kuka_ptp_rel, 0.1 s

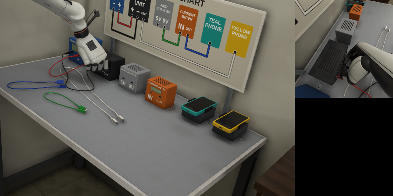R joints -26 46 72 -38 51 107, 792 312 44, 25 50 -83, 38 -84 -38, 0, tips 21 54 154, 26 79 156, 10 64 89, -15 61 80, -32 60 72. Torso joints 460. Base. Camera 245 -1148 674, 45 78 -44, 89 -44 14

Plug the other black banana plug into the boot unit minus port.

PTP_REL {A1 0.01, A2 0.00, A3 -0.06, A4 0.02, A5 0.06, A6 -0.08}
GRIP(0.5)
SET_thumb({thumb_x 0.5, thumb_y -1.1, thumb_z -0.1})
SET_index({index_x -0.1, index_y 1.2, index_z 0.2})
